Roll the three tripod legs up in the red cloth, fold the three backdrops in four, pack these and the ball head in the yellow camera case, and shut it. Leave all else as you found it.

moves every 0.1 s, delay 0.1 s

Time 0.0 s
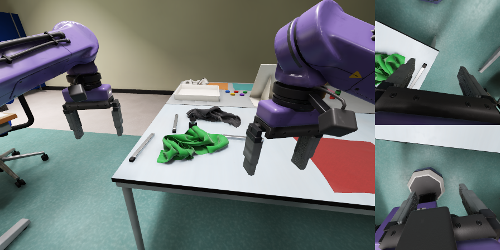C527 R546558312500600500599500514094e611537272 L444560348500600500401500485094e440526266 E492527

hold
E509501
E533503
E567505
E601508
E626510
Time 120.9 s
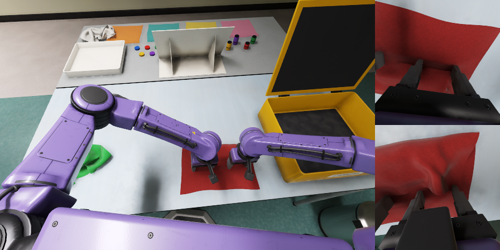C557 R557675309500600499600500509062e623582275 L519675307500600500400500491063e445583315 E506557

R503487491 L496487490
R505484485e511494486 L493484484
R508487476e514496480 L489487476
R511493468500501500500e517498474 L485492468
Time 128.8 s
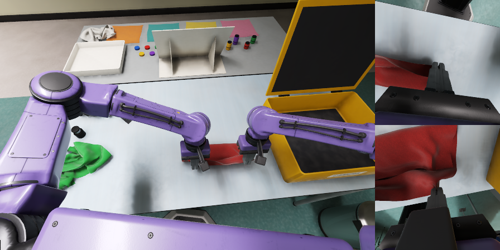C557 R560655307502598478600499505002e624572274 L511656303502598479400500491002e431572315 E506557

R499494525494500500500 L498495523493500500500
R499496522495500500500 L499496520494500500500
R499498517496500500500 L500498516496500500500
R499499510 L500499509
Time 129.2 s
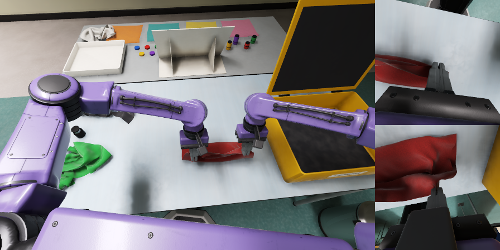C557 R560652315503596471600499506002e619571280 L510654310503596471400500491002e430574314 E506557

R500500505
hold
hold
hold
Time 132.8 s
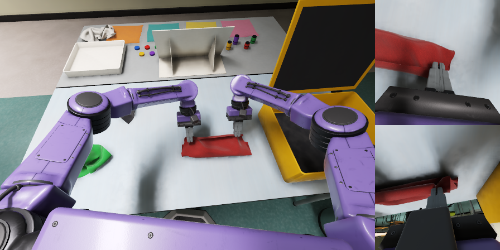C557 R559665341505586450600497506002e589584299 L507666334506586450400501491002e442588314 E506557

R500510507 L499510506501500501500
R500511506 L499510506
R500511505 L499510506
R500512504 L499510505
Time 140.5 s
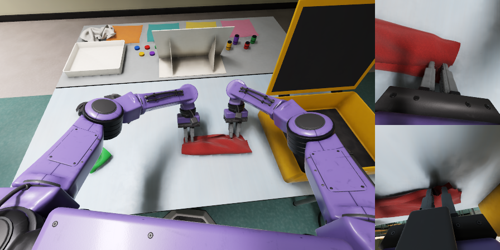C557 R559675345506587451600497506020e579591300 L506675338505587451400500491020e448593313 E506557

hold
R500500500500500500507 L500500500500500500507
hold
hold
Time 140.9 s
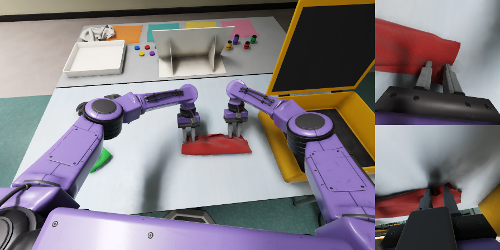C557 R559675345506587451600497506027e579591300 L506675338505587451400500491027e448593313 E506557

hold
R500500499500500500507 L500500500500500500507
hold
hold
hold
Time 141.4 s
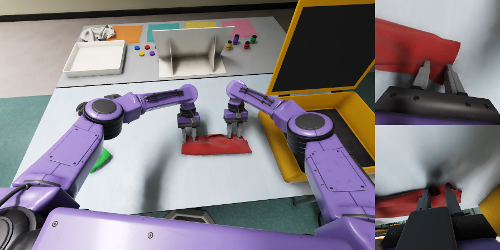C557 R559675345506587451600497506034e579591300 L506675338505587450400500491034e448593313 E506557

R500499503501500500500 L500499503e499503498
R499499506503500501500 L499499506502500499500
R498499511507500502500 L499499512504500499500
R497498514511498503511 L497498516507500500500
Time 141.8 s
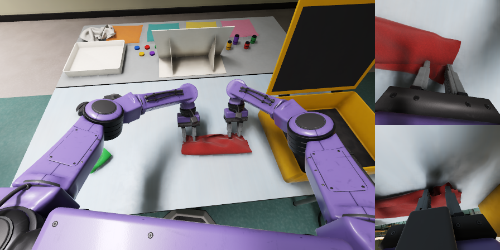C557 R559674346506588452600497506034e579591300 L506674340505587451400500491034e448593313 E506557

R496492514513495504500e523487497 L497493516509500500500
R496485513514490505519e528485496 L494487513512500501500
R495478510514487506500e531482495 L492480510513500501500
R495474509514486506507 L489475508514500502500
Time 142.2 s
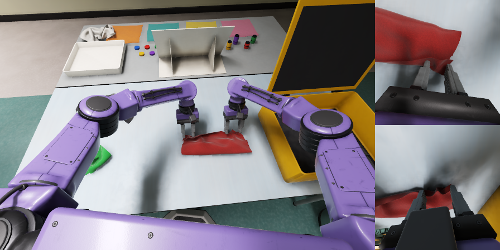C557 R558672350504594465599500513055e585587299 L505672344505592461400501491034e446590313 E506557

R495477505512485506500 L488475505512500501500
R494482503509484506500 L488478503511501501503
R494488501506482505500 L488481501508501500500
R494491500504481504505 L488483501506502500500
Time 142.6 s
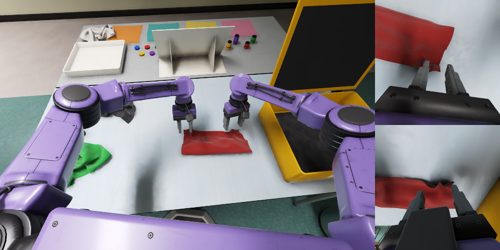C557 R556664352503598478595504530062e594581297 L501664346503596474400501492037e437582315 E506557

R494492499503480503500 L487484500504502500500e481491498
R494493498503479502503 L487485499504502501500e482490497
R493494496502479502500e505500498 L487485498503502501500e483491496
R492494495502479502503 L486485498504502501503
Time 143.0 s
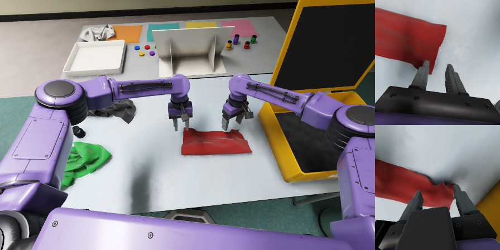C557 R554662352504598483587505548070e597579296 L498660346503598479400502493037e430578314 E506557

R492495494502480503500 L485486498503503500500
R492494494502480503503 L485486497504503500500
R491494493502480503500 L484486497504503500500
R490495492502480502503 L483487496504502500503
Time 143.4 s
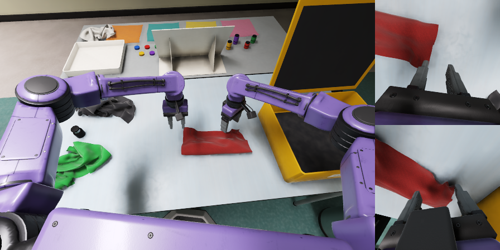C557 R552660350505599486572506569076e598579295 L492654345502599484400501497040e424574313 E506557

R490495491503480502500e507501496 L483487496503502500500
R489496489503480502503 L482488495503502500500
R489496488503479503500 L482489495504502501500e478494491
R489497487502479503503 L482490493504502501503
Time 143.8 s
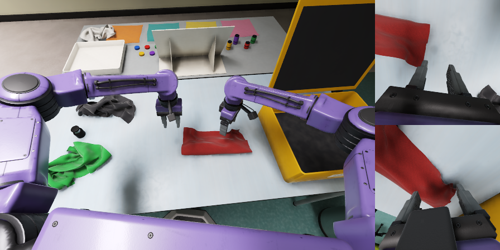C557 R548659347505599491554505584082e600579294 L487650344502599488400502499043e418570311 E506557

R488497486502479503500 L481490493504503500500
R488498485502480502503 L480491492504503500500
R487498483502480502500 L479492492504503500500
R487498482502480502503e506503496 L480493490504502501503
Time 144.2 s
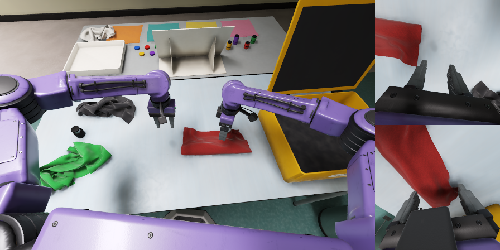C557 R544658342504600494533504594088e603579293 L480647342501600493400501502046e410569308 E506557

R486498481502480503500e507506495 L479494490503502501500
R486498480502480503500 L479495489503502500500
R487499481502481503500 L479497489503502500500
R488499482502483502503 L481498490503502500500
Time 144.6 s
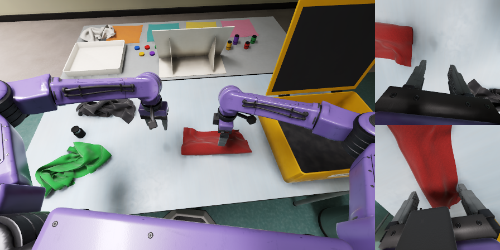C557 R540657336502600498510502599091e605580291 L473645339501600497400501505049e403567303 E506557

R491500485501487502500 L485499492
R493500489501491501500 L490499494502501501500
hold
hold
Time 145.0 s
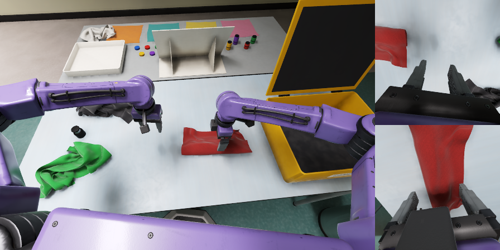C557 R537657332500600500496500600094e606580291 L469645336501600500400501506049e397567299 E506557

hold
hold
R499504499
R498510498
R497518496500501500500
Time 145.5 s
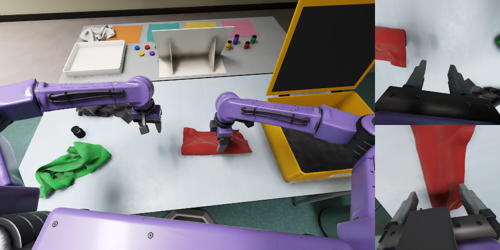C557 R536658331500600500495500600094e606580291 L469645336500600500400500507049e397567299 E506557

R496523496e495514501
R497526497
R498528498
R499529499
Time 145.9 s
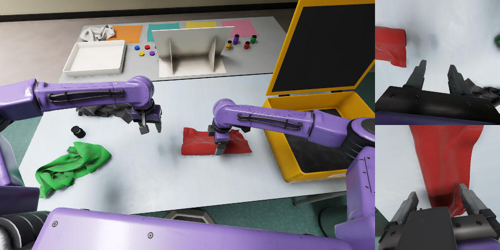C557 R535665330500600499496501600094e605584291 L469645336500600500400500507049e397567299 E506557

R499529499
R500525499e496514499
R500519500e498512498
R500511500
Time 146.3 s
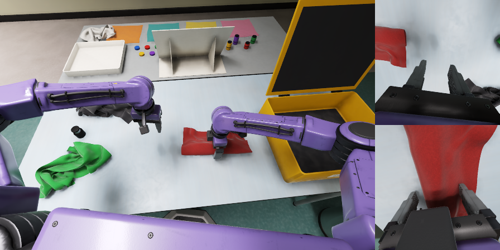C557 R535674330500600499496501600094e603588291 L469645336500600500400500507049e397567299 E506557

hold
hold
hold
R500500500500501500496
hold
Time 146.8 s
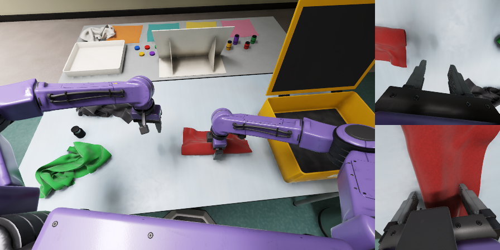C557 R535676330500600500496500600094e602591291 L469645336500600500400500507049e397567299 E506557

R500500500500500500496
hold
R500500500500500500496
hold
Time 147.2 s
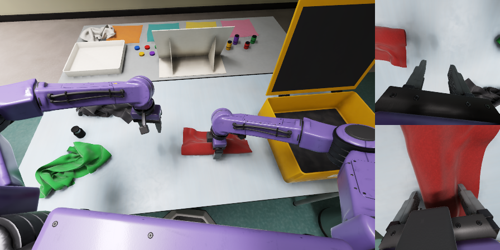C557 R535676330500600500496500600088e602590291 L469645336500600500400500507049e397567299 E506557

R500500500500500500496
hold
R500500499500500500496
hold
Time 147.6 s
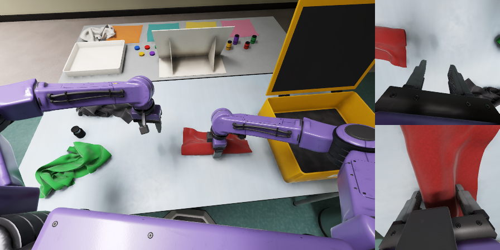C557 R535676330500600500496500600080e602590291 L469645336500600500400500507049e397567299 E506557

R500500499500500500496
hold
R500500500500500500496
hold
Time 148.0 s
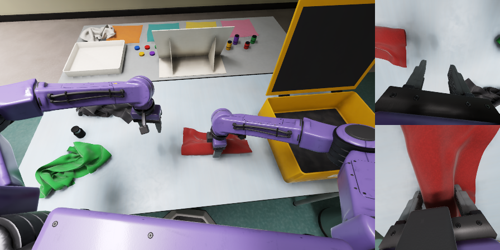C557 R535676330500600500496500600072e602590291 L469645336500600500400500507049e397567299 E506557

hold
R500500500500500500497
hold
hold
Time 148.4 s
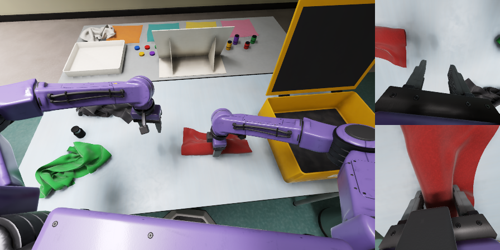C557 R535676330500600500496500600065e602590291 L469645336500600500400500507049e397567299 E506557

R500500500500500500496
hold
hold
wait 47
R500500500500500500496
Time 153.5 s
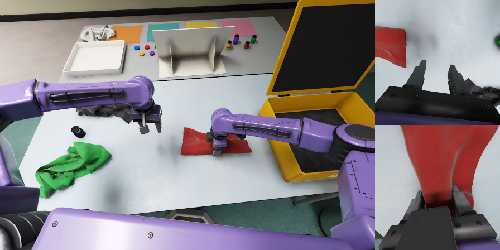C557 R535676330500600500496500600062e602590291 L469645336500600500400500507049e397567299 E506557

hold
R500500500500500500497
hold
R500500500500500500496
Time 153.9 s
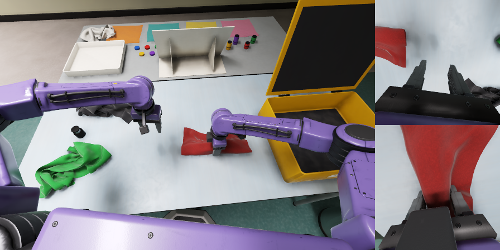C557 R535676330500600500496500600055e602590291 L469645336500600500400500507049e397567299 E506557

hold
R500500500500500500497
hold
hold
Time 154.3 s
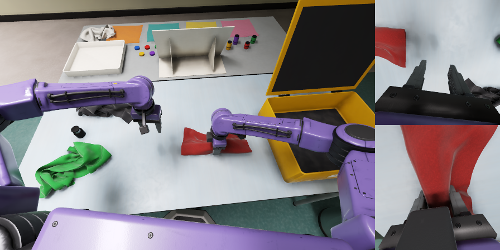C557 R535676330500600500496500600049e602590291 L469645336500600500400500507049e397567299 E506557

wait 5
R500500500500500500496
hold
R501500500500500500505
hold
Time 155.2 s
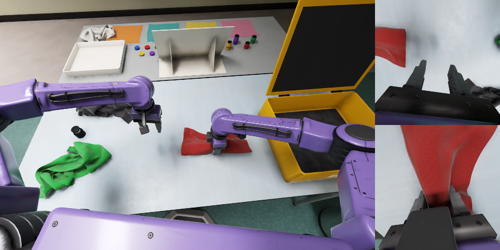C557 R535676330500600500496500600049e602590291 L469645336500600500400500507049e397567299 E506557

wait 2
R500498500
R500496500
R500493500
R500489500
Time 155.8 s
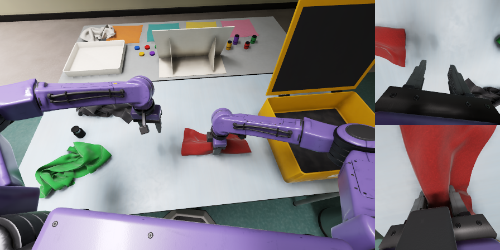C557 R535676330500600500496500600048e603590291 L469645336500600500400500507049e397567299 E506557

R500487499
R500487499
R500488500
R500490500
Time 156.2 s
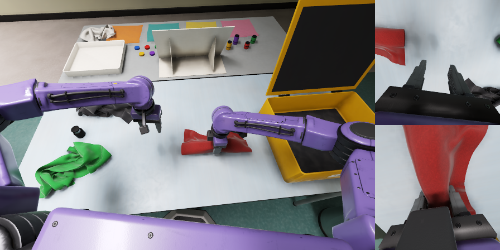C557 R535672330500600500496500600048e603588291 L469645336500600500400500507049e397567299 E506557

hold
hold
hold
R500499500
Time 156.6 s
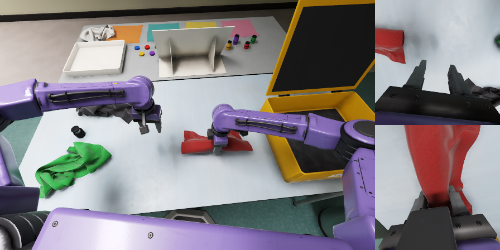C557 R535670330500600500496500600048e604587291 L469645336500600500400500507049e397567299 E506557

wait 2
R500496500
R500492501e502499499
R500484501e503496499
R500477502
R501471502
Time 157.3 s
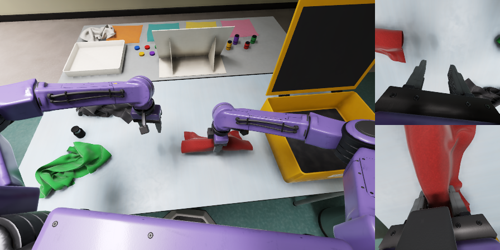C557 R535668330500600500496500600048e604586291 L469645336500600500400500507049e397567299 E506557

R501469504
R501475504500503500500
R501483505500506500500
R501491505500510500500
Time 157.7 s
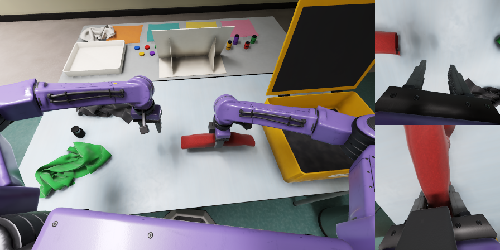C557 R535659331500600500497500600048e605581291 L469645336500600500400500507049e397567299 E506557

R502495505500512500500e500499500
R502497505500514500500
R502497506500515500500
R502498506500515500500
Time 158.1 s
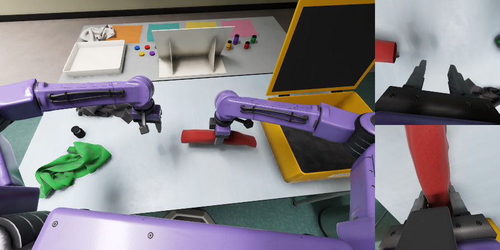C557 R536657333500600500509500600048e605580291 L469645336500600500400500507049e397567299 E506557

R502497506500515500500
R502497506501515500500
R502497506501515500500
R502498507500515500500 L500500499
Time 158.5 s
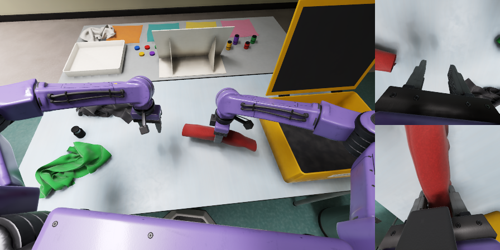C557 R537656335500600500526500597048e605579292 L469645336500600500400500507049e397567299 E506557

R503498507500515500500e500500500
R503498507500515500500
R503498507500515500500
R503498507500515500500
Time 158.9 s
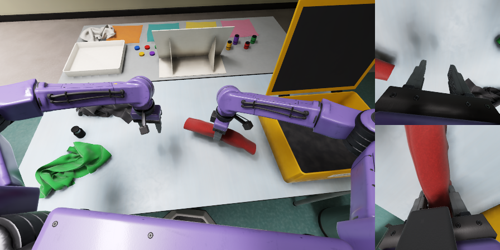C557 R537656337500600500542500591048e605578292 L469645336500600500400500507049e397567299 E506557

R503498507500515500500
R503498508500515500500
R504498508500515500500
R504498509500515500500
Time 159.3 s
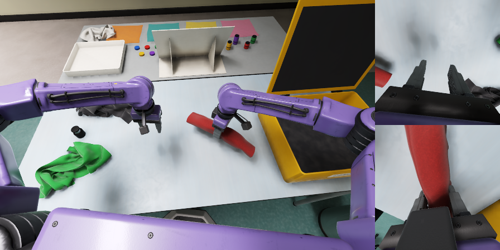C557 R538655340500600500557500582048e604577292 L469645336500600500400500507049e397567299 E506557

R504498508500515500500e500500500
R504498509501515500500
R504498509501515500500
R505498509500515500500
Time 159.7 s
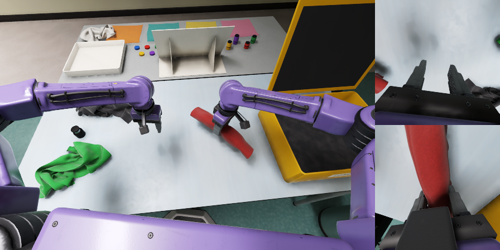C557 R540654342500600500570500571048e603576293 L469645336500600500400500507049e397566299 E506557

R505498509500515500500
R505499510500515500500
R505499510500515500500
R505499510500515500500
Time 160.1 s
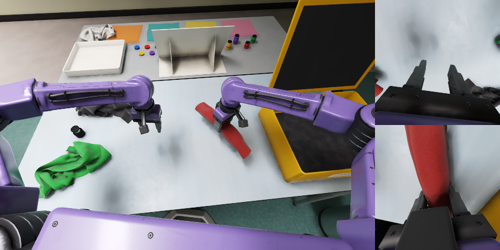C557 R541654346500600500581500559048e603575293 L469644336500600500400500507049e397566299 E506557

R505499510500515500500e499501500
R505499510501515500500
R505499510500515500500
R506499511500515500500
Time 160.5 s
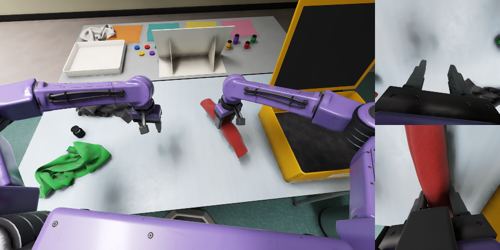C557 R543654349500600500590500544048e602575294 L469645336500600500400500507049e397566299 E506557

R506499511500515500500
R506499512501515500500
R506499511501515500500
R506499511500514500500
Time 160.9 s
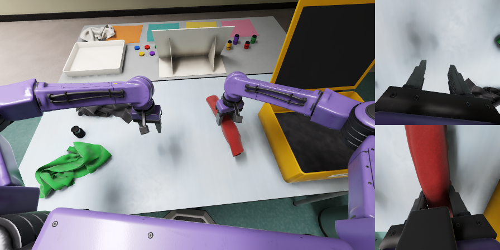C557 R545654352500600500596500528048e601575294 L469645336500600500400500507049e397567299 E506557

R505499510500512500500
R504499508500509500500
R503499505500507500500
hold
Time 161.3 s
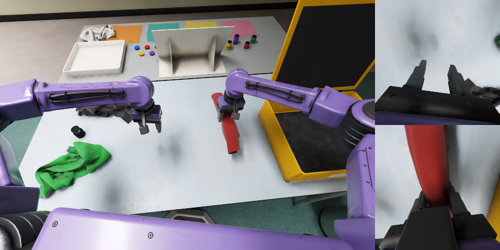C557 R547654356500600500599500514048e599574295 L469645336500600500400500507049e397566299 E506557

hold
hold
hold
R500502500e500505500
R500506500
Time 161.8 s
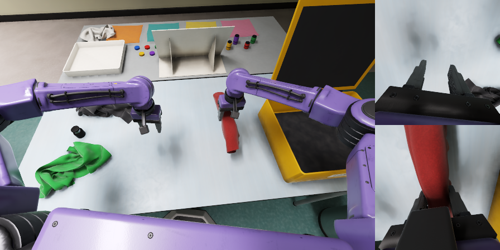C557 R547654357500600500599500510048e599574295 L469645336500600500400500507049e397567299 E506557

R501511500
R502515500 L500500500
R503517501
R504517501
